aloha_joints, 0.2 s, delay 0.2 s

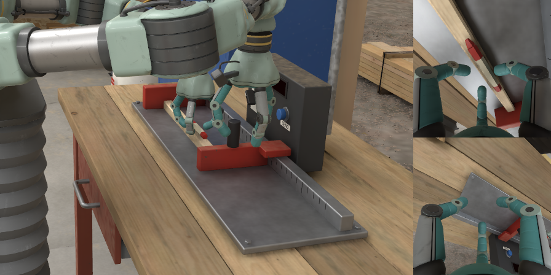R joints 103 38 -95 91 -117 113 104, 539 -219 200, 0 0 -100, -1 100 0, 60, tips 0 -38 147, 33 19 146, -33 19 146. L joints 84 33 -94 73 -123 97 10, 597 239 32, 1 0 -100, 100 0 1, 45, tips 0 31 132, 26 -15 133, -26 -15 133. Torso joints 422. Camera 74 -1267 619, 32 88 -35, 94 -33 5
[1.464, 0.579, -1.643, 1.268, -2.143, 1.695, 0.183, 0.32, 0.000, 0.031, 0.132, 0.026, -0.015, 0.133, -0.026, -0.015, 0.133, 1.803, 0.669, -1.659, 1.584, -2.047, 1.980, 1.824, 0.42, 0.000, -0.038, 0.147, 0.033, 0.019, 0.146, -0.033, 0.019, 0.146, 0.422]

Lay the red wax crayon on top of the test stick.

[1.631, 0.647, -1.653, 1.433, -2.112, 1.849, 0.199, 0.32, 0.000, 0.031, 0.133, 0.026, -0.015, 0.133, -0.026, -0.015, 0.132, 1.803, 0.670, -1.658, 1.585, -2.047, 1.981, 1.825, 0.42, 0.000, -0.038, 0.147, 0.033, 0.019, 0.146, -0.032, 0.019, 0.146, 0.422]
